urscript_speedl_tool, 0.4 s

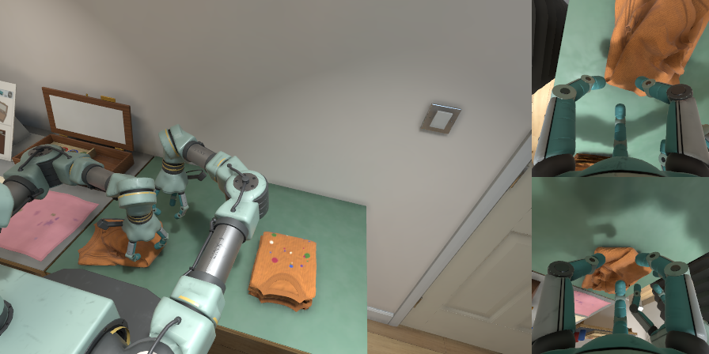R -230 698 661, -14 98 -11, -4 -12 -99, 49, tips 0 -33 147, 28 17 147, -28 16 147. L -277 736 548, -11 99 12, -66 -17 73, 50, tips 0 33 147, 28 -16 147, -29 -17 147. Base. Camera 819, 6 63 77, 100 -10 0

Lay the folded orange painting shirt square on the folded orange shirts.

speedl(in_tool([-0.050, -0.033, 0.066, -0.01, -0.02, 0.07]), a=5) # right
rq_move(168) # right
set_thumb([0.000, 0.002, 0.000]) # right
set_index([0.000, 0.000, 0.000]) # right
set_middle([0.000, 0.000, 0.000]) # right
speedl(in_tool([0.004, -0.012, 0.031, -0.03, 0.06, -0.50]), a=5) # left
rq_move(167) # left
set_thumb([0.000, 0.000, 0.000]) # left
set_index([0.000, 0.000, 0.000]) # left
set_middle([0.000, 0.000, 0.000]) # left
set_base([0.000, 0.000, 0.000])
